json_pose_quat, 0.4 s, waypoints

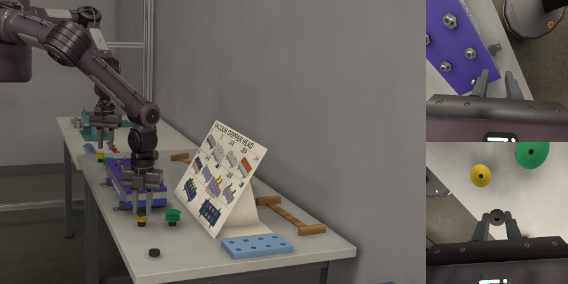R 414 -423 78, 0 0 -100, 86 -50 0, 27. L 390 79 145, 0 0 -100, -86 52 0, 30. Base. Camera 80 -1871 640, 34 91 -23, 94 -34 4
{"right": {"position": [0.414, -0.423, 0.078], "rotation": [0.001, 0.867, 0.498, 0.001], "gripper": 0.027}, "left": {"position": [0.390, 0.079, 0.145], "rotation": [0.000, -0.491, 0.871, -0.001], "gripper": 0.030}, "base": [0.000, 0.000, 0.000]}

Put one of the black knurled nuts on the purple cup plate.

{"right": {"position": [0.452, -0.289, 0.149], "rotation": [0.001, 0.867, 0.499, 0.000], "gripper": 0.017}, "left": {"position": [0.391, 0.079, 0.145]}}
